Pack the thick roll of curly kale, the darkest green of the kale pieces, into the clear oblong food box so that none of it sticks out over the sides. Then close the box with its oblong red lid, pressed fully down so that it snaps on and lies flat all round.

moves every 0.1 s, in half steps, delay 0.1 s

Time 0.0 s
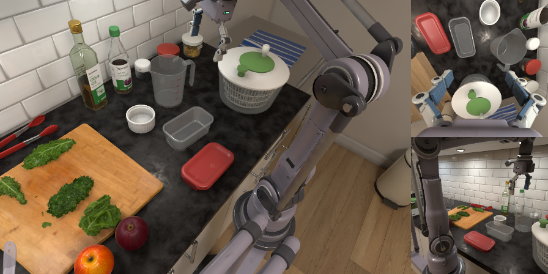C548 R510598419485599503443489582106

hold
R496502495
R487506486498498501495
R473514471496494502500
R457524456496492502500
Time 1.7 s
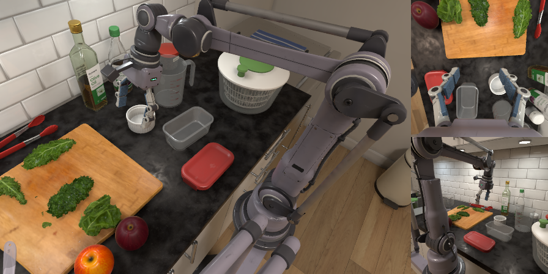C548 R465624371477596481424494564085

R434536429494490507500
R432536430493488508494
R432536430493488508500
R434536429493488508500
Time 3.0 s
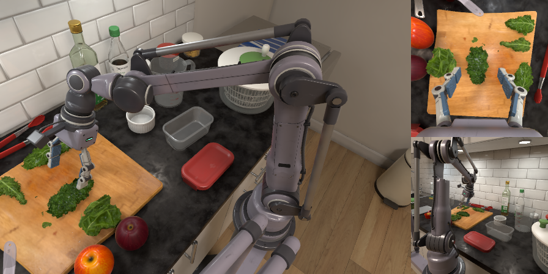C548 R436639340472591469415492552079

hold
R499500503
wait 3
R499508498
R498520496
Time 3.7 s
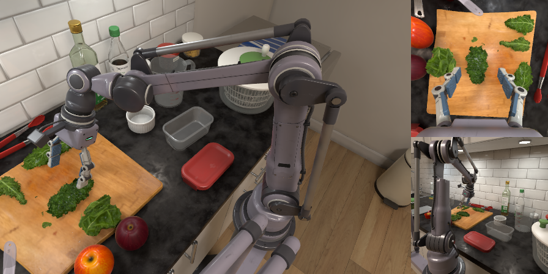C548 R436640340472591469415492552079

R497536493
R494550492
R495554494
R498548496
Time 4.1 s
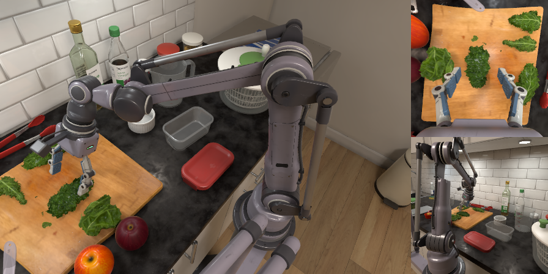C548 R435648339472591469415491552079

R499536498
R500524500
R500512500
hold
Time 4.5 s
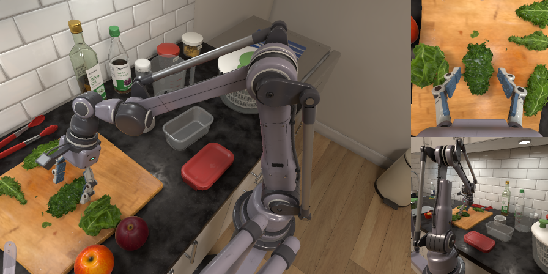C548 R435656338472591469415491552079

hold
R500500500500500500460
R500500500500500500460
R500500500498500501460
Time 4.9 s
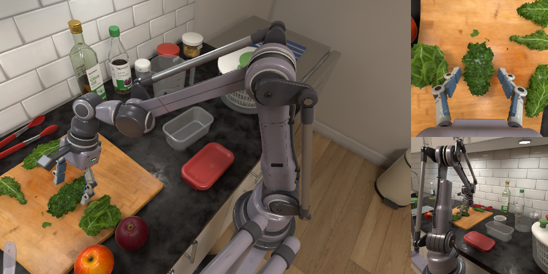C548 R435656338472591469415491552071

R500500500500500500465
hold
hold
R500502500500500500500
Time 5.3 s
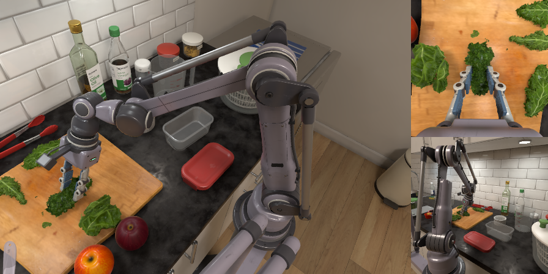C548 R435655338472591469415491552030

R500496500500500500494
R500486500
R501466502
R501450502
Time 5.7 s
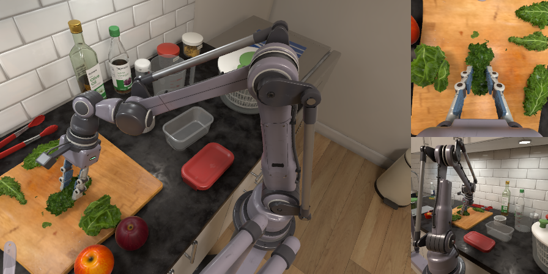C548 R435653338472591469415491552027

R508444507
R512446512500500500508
R512462512
R510478508
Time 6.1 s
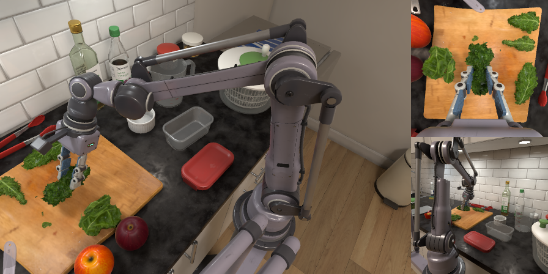C548 R436641340472591469415492552027

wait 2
R500500500
hold
R501500502
R508498507501500502500
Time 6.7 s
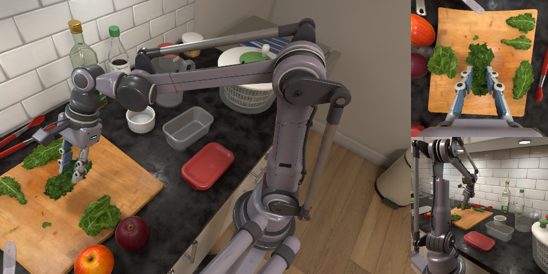C548 R437639341472591469415492552027

R518496516503502503500
R535492532506506504500
R551488549508508503500
R565484560509508505500
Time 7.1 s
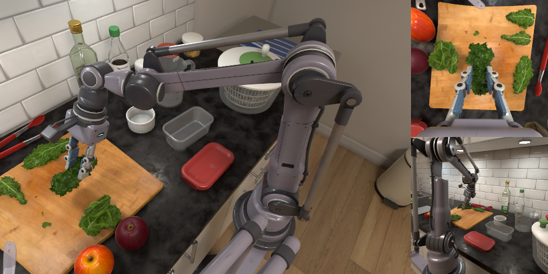C548 R443638346469591473416488554027

R572486566511510504500
R575488567507510501500
R575488567504508500500
R576490568502508499500
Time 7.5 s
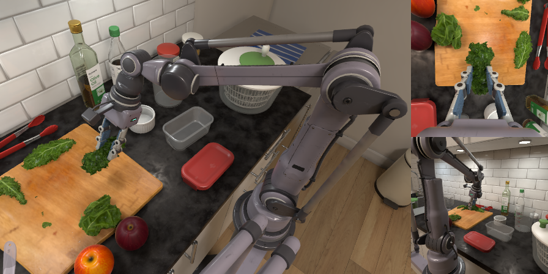C548 R459635360465592480421483558027

R576494568501508497500
R575496567498506496500
R576498568497506495500
R576498568495506494500
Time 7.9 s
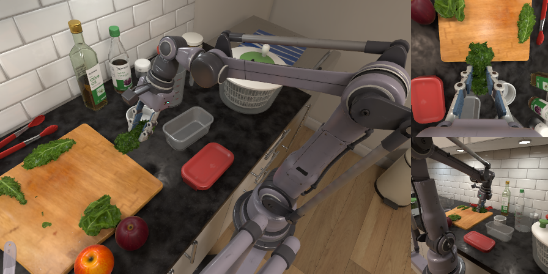C548 R476634375465592481424484563027

R576500568492506493500
R576502568491506491500
R575504567490504489500
R570504560490504492500
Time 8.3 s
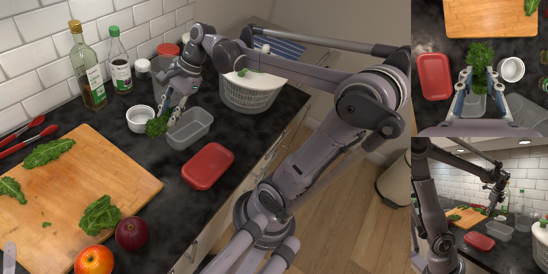C548 R493634390469592477426492567027

R560502554491504491500
R543502540495502494500
R524502524496502495500
R511500510
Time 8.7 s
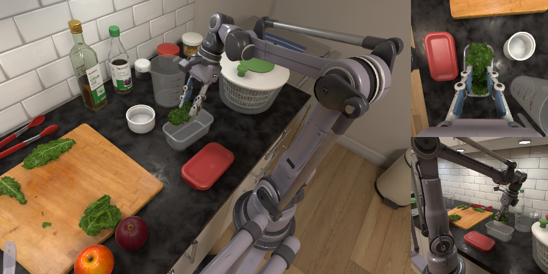C548 R504634400473592472427499569027

hold
hold
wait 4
R500502500
hold
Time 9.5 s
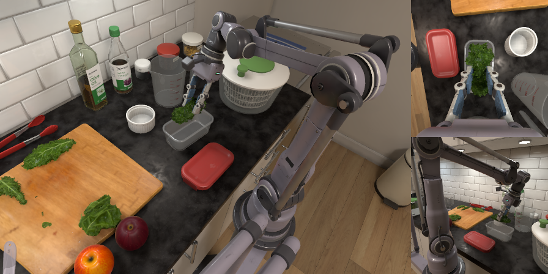C548 R505634400473592472428500569027

hold
hold
R500510500
R499522498
R499544498
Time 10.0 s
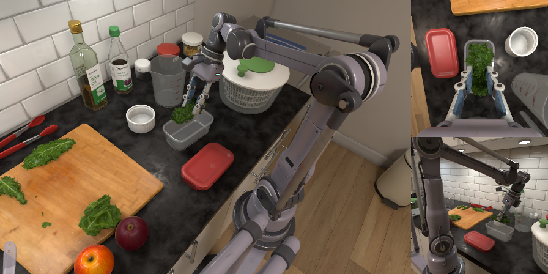C548 R505636400473592472428500569027

R500562500
R500566500
R502560499
R502548499
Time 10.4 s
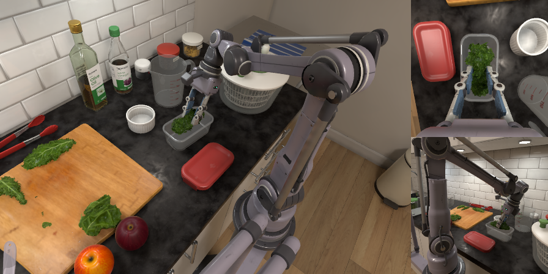C548 R505649400473592472428500569027

R501538502
R500530500
R500522500
R500512500
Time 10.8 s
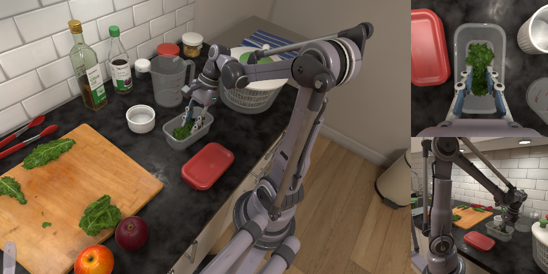C548 R505657400473592472428500569027

hold
hold
R500502500500500500510
R500502500500500500507
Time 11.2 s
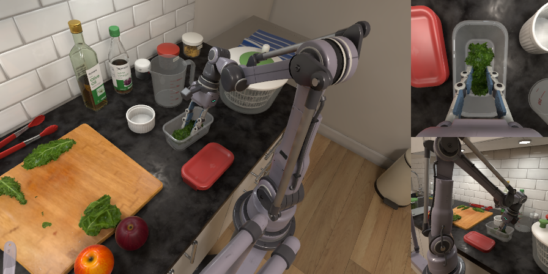C548 R505657400473592472428500569029

hold
hold
R500498500
R500488500
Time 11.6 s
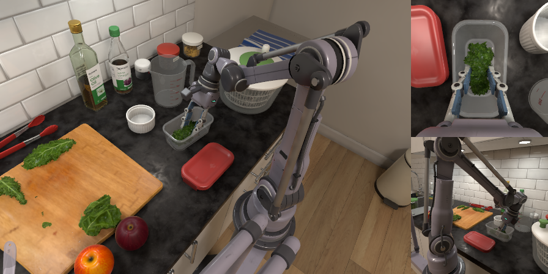C548 R505658400473592472428500569035

R499476498
R499466498
R500456500500500500507
R502438499
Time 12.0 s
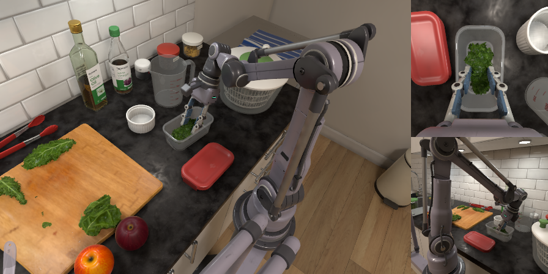C548 R505652400473592472428500569035

R505428491500500500528
R521450464500496500500
R538482434502492499531
R547508416502490499500
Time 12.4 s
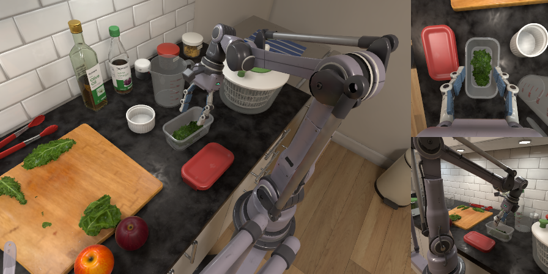C548 R508640395474592472427500568066

R550522413500490500527
R546526419500492500500
R540522429499492498512
R529516449499494498500
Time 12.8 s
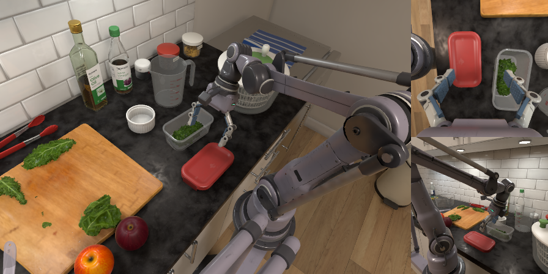C548 R518644377476593471422499563103

R517508470500496500500
R509504487
hold
R500500500
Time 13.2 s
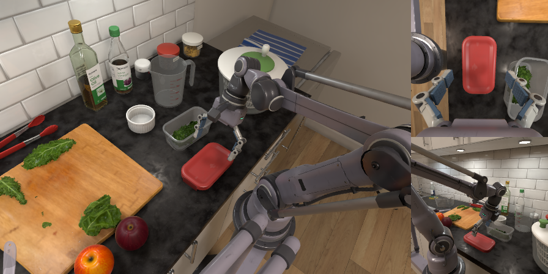C548 R522646371477593471421499561106

hold
hold
R498512496
R497526493
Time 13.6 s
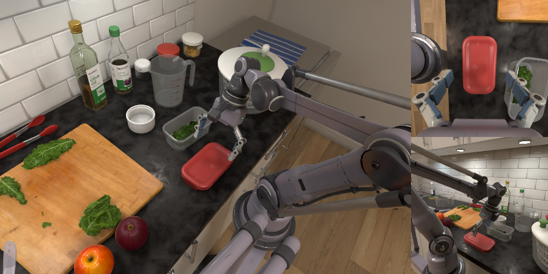C548 R522647371477593471421500561106

R494544492
R492558493
R493554494
R497542497
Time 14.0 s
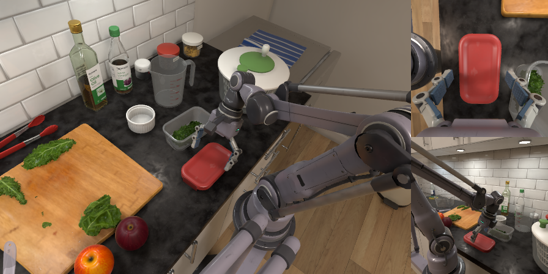C548 R520658369477593470421500561106

R500532500
R500524500
R500514500
hold
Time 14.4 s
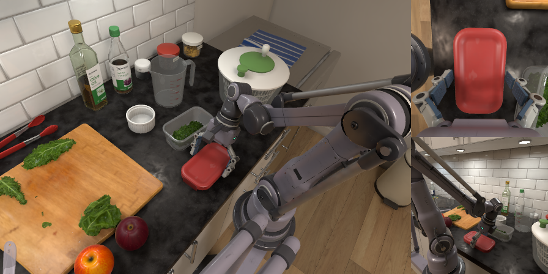C548 R520663369477593470421500561106

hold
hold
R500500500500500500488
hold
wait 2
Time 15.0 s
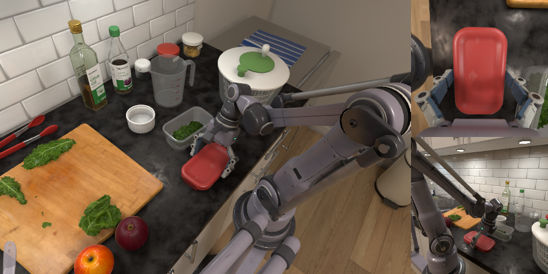C548 R520663369477593471421500561097

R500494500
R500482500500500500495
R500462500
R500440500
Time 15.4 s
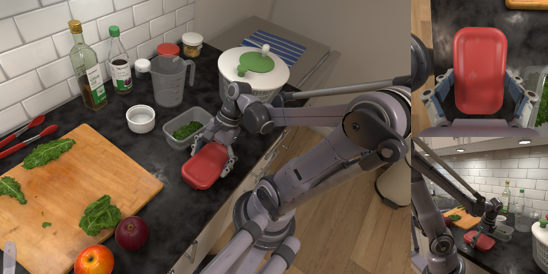C548 R520660369477593471421500561097

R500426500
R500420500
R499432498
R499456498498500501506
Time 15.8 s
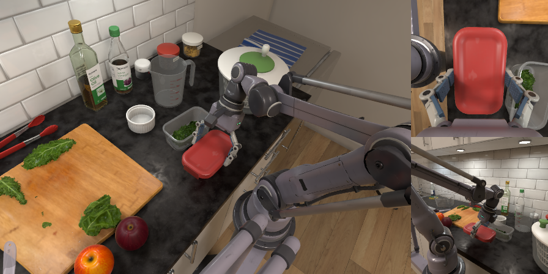C548 R520644369477593471421500561098

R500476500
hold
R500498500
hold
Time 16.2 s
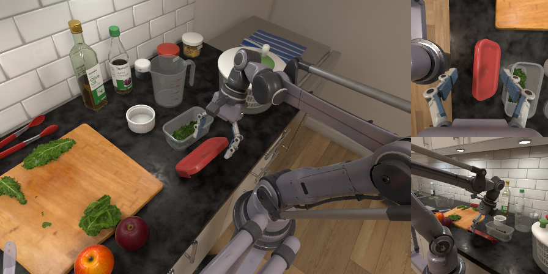C548 R520640369477593470421500561092

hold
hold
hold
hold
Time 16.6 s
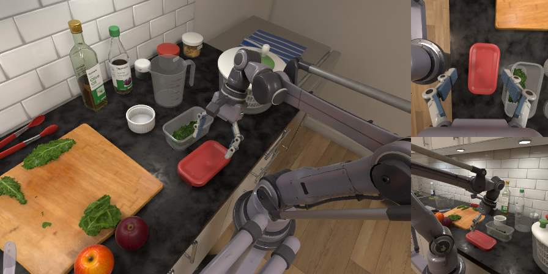C548 R520640369477593470421500561094

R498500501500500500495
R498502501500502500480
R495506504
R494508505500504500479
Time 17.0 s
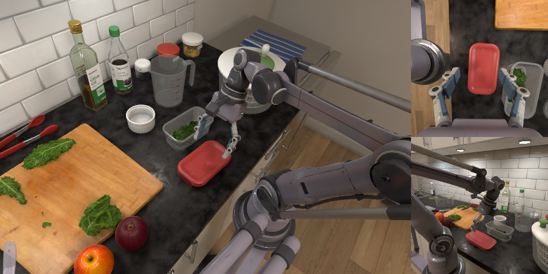C548 R520640369477593470421500561074

R492512506500504500500
R492520506500504500477
R492536506500504500500
R491550504500504500500
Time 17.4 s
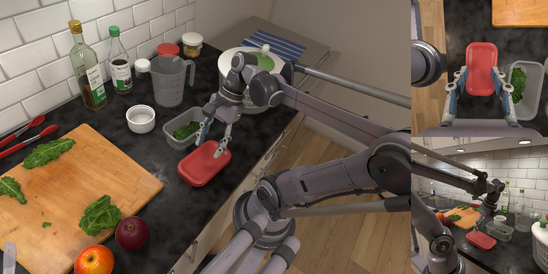C548 R518644370476593471423500564040

R495552503
R501548502
R503536501
R502522499
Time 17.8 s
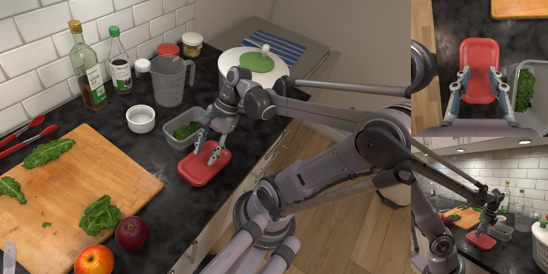C548 R517655371475592471424500565040

R505508496
R509504491
R512504488
R515502489
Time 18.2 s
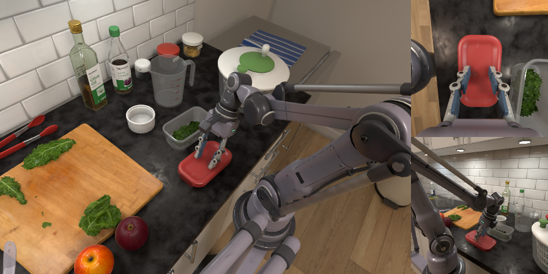C548 R518656370475592471424500565040

R509490491
R505478496502500499517
R503466501
R504462505500500500534
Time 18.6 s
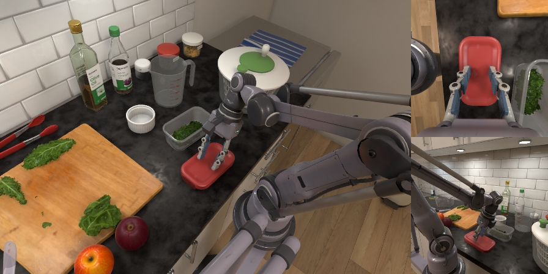C548 R520653368476593472424500565055

R505470506
R505480506500500500531
R505486506
R505488506500500500516
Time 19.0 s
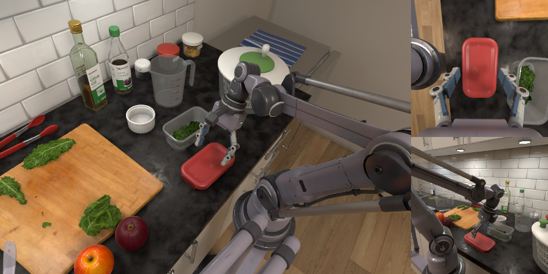C548 R521647370476593472424500565098

R504492505
R502496504
R501498502
hold
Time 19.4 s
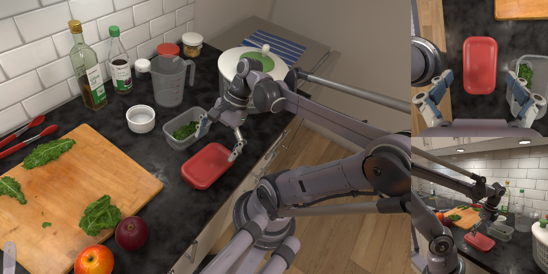C548 R522646371476593472424500565106

hold
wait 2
R497512499
R496526495
R492546493
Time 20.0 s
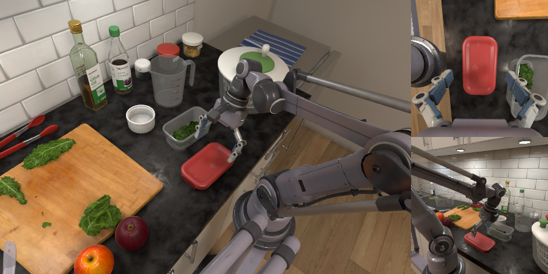C548 R522648370476593472424500565106

R490560492
R493554494
R497542499
R500532500
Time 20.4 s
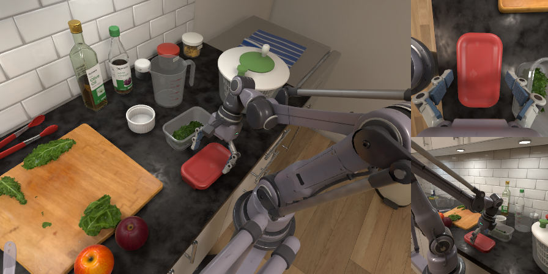C548 R520660369475593472424500565106

R500524500
R500514500
hold
hold
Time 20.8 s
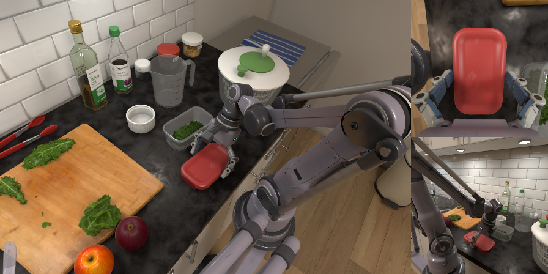C548 R520663369476593472424500565106

hold
R500500500500500500488
hold
hold
hold
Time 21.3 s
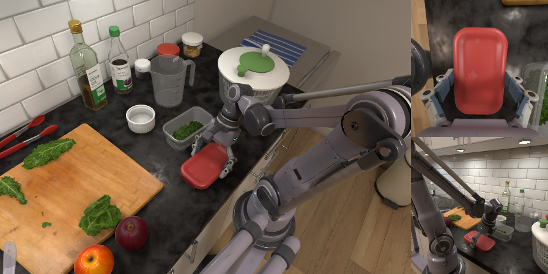C548 R520663369476593472424500565097

R500494500
R500482500500500500495
R500464500
R502440499
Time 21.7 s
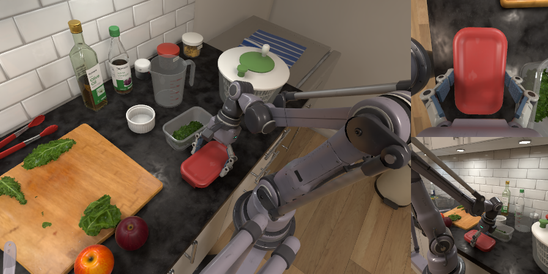C548 R520659369476593472424500565097

R502424499
R499420498
R499434498
R500454500
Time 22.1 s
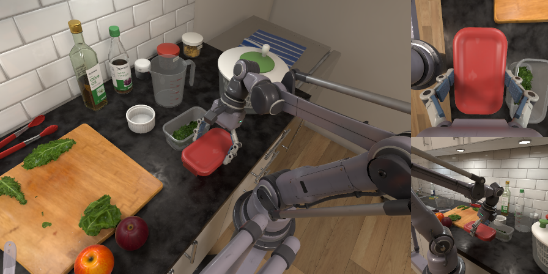C548 R520643369476593472424500565097

R500476500
R500490500
R500498500
hold
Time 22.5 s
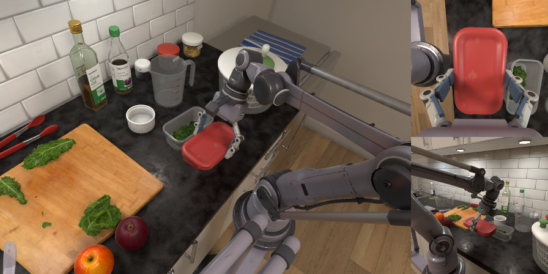C548 R520640369476593472424500565097

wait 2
R495498513498502501500
R488498527495502503500
R478496552492502506500
R468494574491504509500
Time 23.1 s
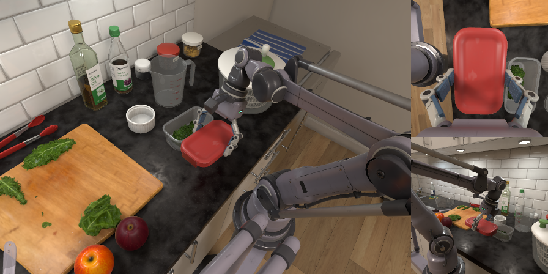C548 R518640373474592470425500566097

R461492591490504511500
R459494596490504511500
R461502591490504511500
R466510578492504510500
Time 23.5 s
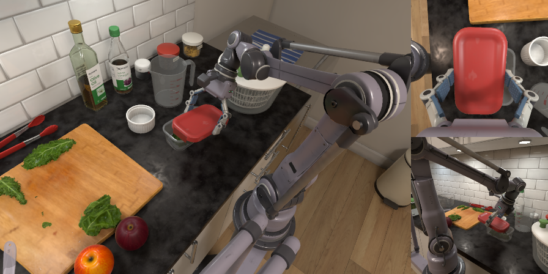C548 R510638393466586463426500568097

R480520547494504507500
R491526518
R496524502500500500500
R497516497
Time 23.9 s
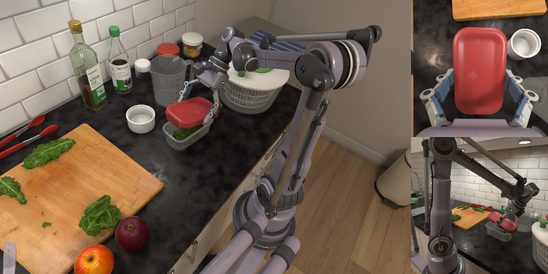C548 R506643401461583461428499569097

R498510496
R497508497
R495504494
R494502492502500499500
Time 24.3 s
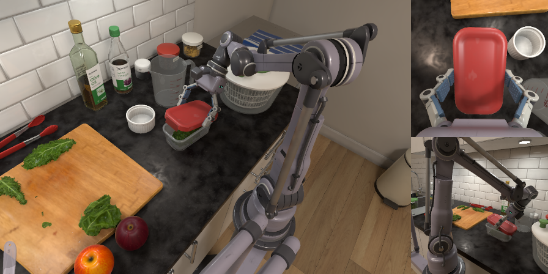C548 R505645401462583460428500569097

R492504493505500496500
R491506491506500493500
R494508492507500492500
R494508492510500493500
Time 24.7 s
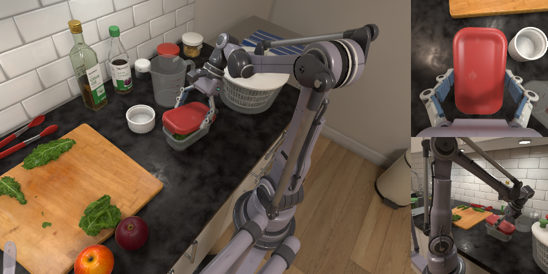C548 R504646399465586463428500569097

R495510494510500493500
R493510494509500491500
R496508495507500492500
R496508495507500492500
